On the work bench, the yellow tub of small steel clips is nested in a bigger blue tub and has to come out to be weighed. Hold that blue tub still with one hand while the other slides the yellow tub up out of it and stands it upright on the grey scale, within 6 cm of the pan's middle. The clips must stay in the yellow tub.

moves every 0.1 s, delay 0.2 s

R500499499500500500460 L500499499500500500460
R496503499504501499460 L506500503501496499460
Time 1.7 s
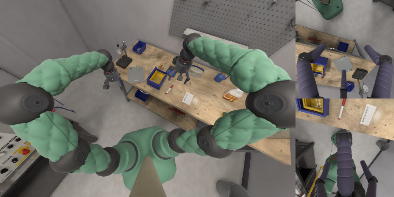C563 R550634353500600500597500525102e572553271 L446652352500600500403500475102e429558272

R491510501509502496460 L517502510501491497460
R484520502514503494460 L531506520502485496500
R478529504518503492462 L544509529502481495500
R474535505520504491500 L552512536502478494460
R472538506521504491500 L556513538503477493471
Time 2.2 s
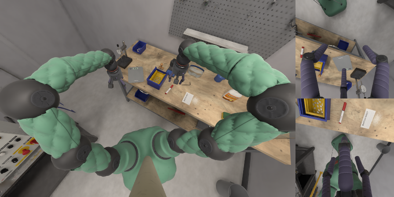C563 R547639354505599510597493522062e572553269 L453654356503600501407503464088e430559276

R471538507521504492500 L557515539503477493500
R471539507521503492500 L557515538503477493500
R471539507521503492500 L557516539503477493500
R472539508522503492500 L557517539504477493500
R473539510522503492500 L557519539504477493500
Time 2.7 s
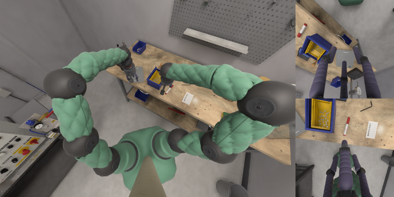C563 R536655358519591538596475511049e569555272 L476660373510599506424512436051e441566291

R473539511522503491500 L556520538504478493500
R474539513522503491500 L555521538503478493500
R475540514522503491500 L555522538503477493500
R477540515522504492500 L554524538503477493500
R478540516522504492500 L554526537504477493500
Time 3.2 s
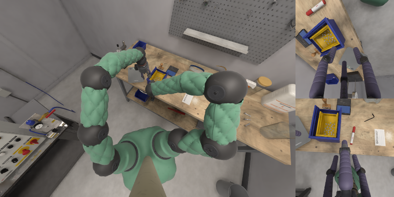C563 R525673362533572561592461497049e555564287 L499669389516598514450520416051e455577304

R480538517522503491500 L551528535504477494500
R483536518522503491500 L547528533504477494500
R487530516521503492500 L540525528504478494500
R491523513519503493500 L531520522504481494500
R494515509514502494500 L521514514503486495500
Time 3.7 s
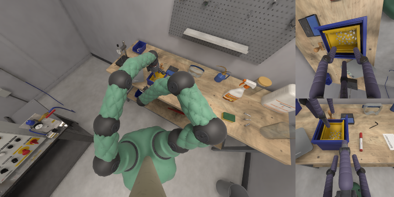C563 R517689370544546577586454479049e534583305 L521681404518596523482526405051e471594315

R497508505509501496500 L512508507502492497500
R498503502 L505503503
hold
hold
hold
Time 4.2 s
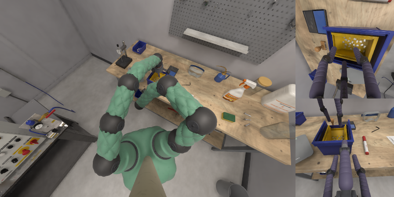C563 R515695373549531582582453469049e524598312 L529686410518594529499529404051e478603318

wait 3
R499497498 L499497497
L498496497
hold
R499497498
hold
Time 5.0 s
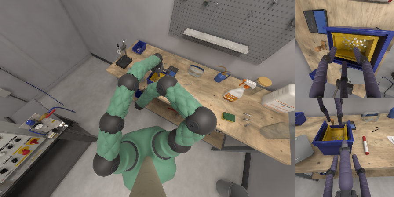C563 R515695373548531582582453469049e524598312 L528686410518594529499530404051e478603318

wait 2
R505503509 L501509501
R510507519 L502522503
R514509526 L502537504
R515509526 L501546503
R512506519500500500500 L500546501
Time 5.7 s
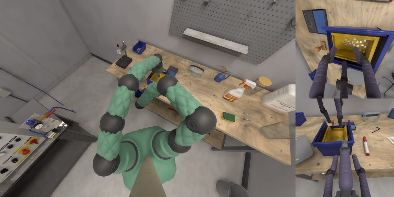C563 R517696376549531582582453469049e525600314 L529689410518594529499530404051e479605319

R507503511500500500468 L500542499501500500508
R503500505 L499532499
R501499502 L499524498
L499515499
L499508498500500500536
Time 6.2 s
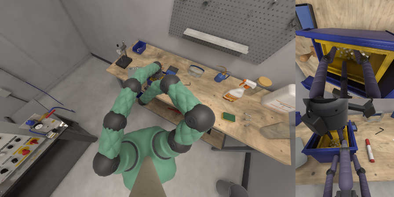C563 R521699384549531582582453469049e529603317 L529707411518594529498529404051e480616322

L500503498
L500501498
hold
hold
hold
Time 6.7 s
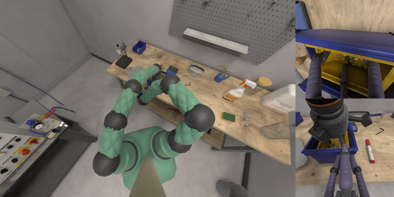C563 R521699384549531582582453469028e529603318 L529712411518594529499529404074e481619322

hold
L500497501
L502495503
L503491505
L504487506
L503480505
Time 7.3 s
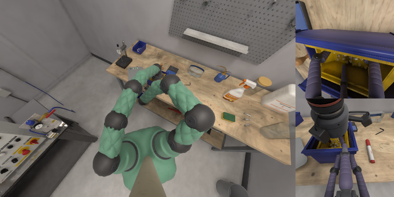C563 R521699384549531582582452469028e529603318 L530712412518594529498529404075e481620322

L502475502
L501464502
L500455501
L500450500
L499448499
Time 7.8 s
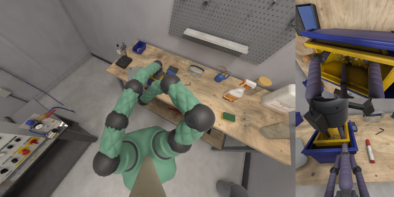C563 R521699384549531582582452469028e529603318 L531704414518594529499530404075e482618322

L499455499
L499464499
L499478498
hold
hold
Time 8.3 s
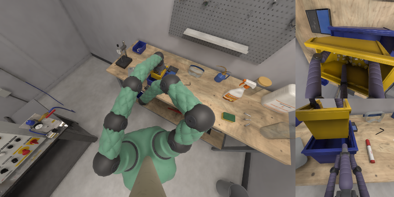C563 R521699384549531582582452469028e529603318 L531686415518594529499530405075e481610320

hold
L499498499
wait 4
L497498498500499500500
L489497501500495500500
L478496503500491500500
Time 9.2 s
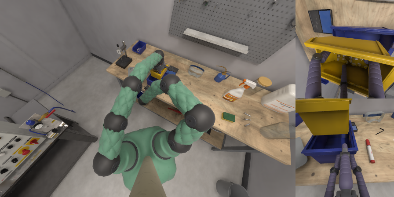C563 R521699384549531582582452469028e529603318 L531683415518594529499529404075e481609320

L463496507500487499500
L450495510500485499500
L439495513500483500500
L434496514500483500500
L431499514500483500500
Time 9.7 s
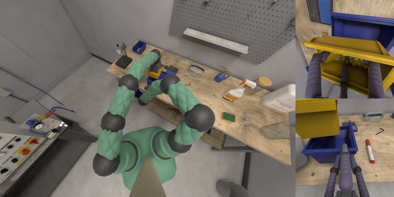C563 R521699384549531582582452469028e529603318 L521683417515594531511529405075e476606320

L431501514500483500500
L431506514500483501500
L433513514500483501500
L438526512500483501500
L447536510501483500500
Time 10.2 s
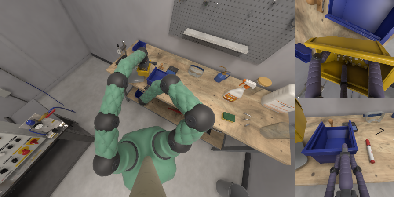C563 R522699384549530582582452469028e529603318 L493683424507594533534529411075e463605322

L461544506501486500500
L475544504501489500500
L488539501500493501500
L495531500500496501500
L498522499
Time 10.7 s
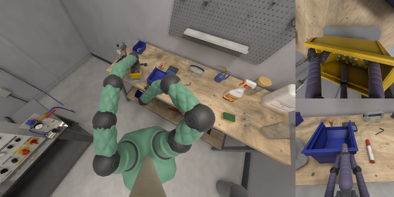C563 R522699384549530582582452469028e530603318 L473698428499594534553529420075e455614325

L498514498501499500500
hold
hold
L500500498
hold
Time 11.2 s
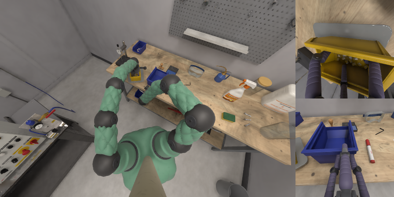C563 R522699384549530582582452469028e529603318 L471708428497594534556530423075e456620326

hold
hold
R499499499500500500515 L500500498500500500490
R499499499500500500510 L500500498500500499490
L500500499501500499490
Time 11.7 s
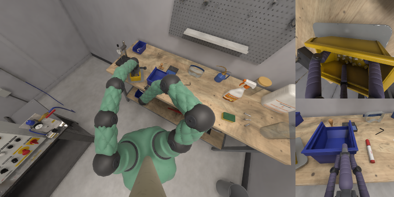C563 R522699384549530582582452469028e529603318 L471708428497594534556530422075e456621327

hold
hold
L500500498500500500485
hold
hold
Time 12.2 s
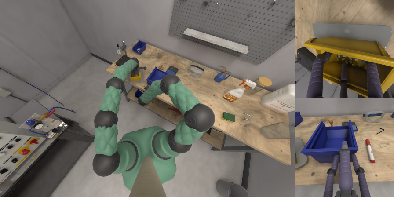C563 R521699384549531582582452469043e529603318 L471709428497594534556530423066e456621327

hold
R500498499
hold
hold
R498497496500500500507 L499492498500500500496
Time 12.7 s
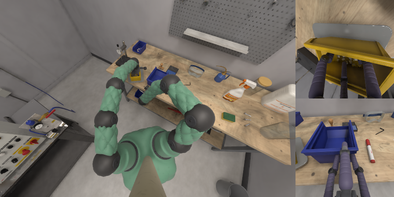C563 R521699384549531582582452469038e529603318 L471709428497594534556530423055e456621327

R495495489 L499481498
R490491480500500500540 L499464496
R486487469500500500540 L499448492
R484484461500500500540 L498437486
R484484456500500500540 L498434478
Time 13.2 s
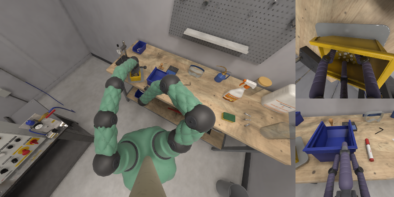C563 R520698381549531582582452469040e528602316 L471704428497594534556530422051e455617325

R487485458500500500530 L497439472500500499540e488446480
R490487463 L497450469500500500540
R494490472 L497465473499500500540
R497494483 L498481482499500500540
L499492491499500500540
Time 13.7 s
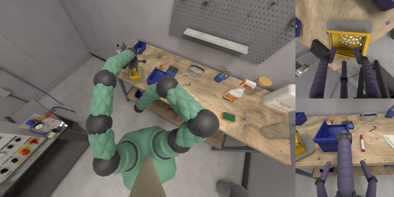C563 R514693365548531582583453470101e523595308 L470679420497594535556530423051e451595318

L500498497500500500530
hold
hold
R500498498
hold
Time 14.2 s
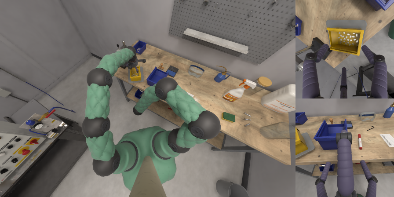C563 R514692361548531582583453469101e522594306 L470675416497594534556530423092e450590314

hold
hold
hold
hold
L500498499
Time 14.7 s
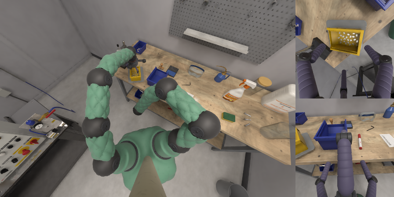C563 R514691361548531582582452469101e522594306 L470675416497594534556530423102e450590314

hold
hold
hold
hold
hold
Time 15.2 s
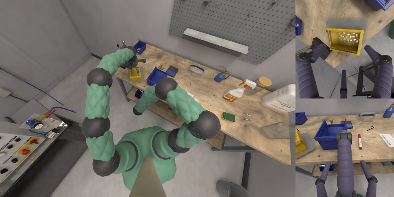C563 R514691361548531582582452469101e522594306 L470675416497594534556530423102e450590314

done
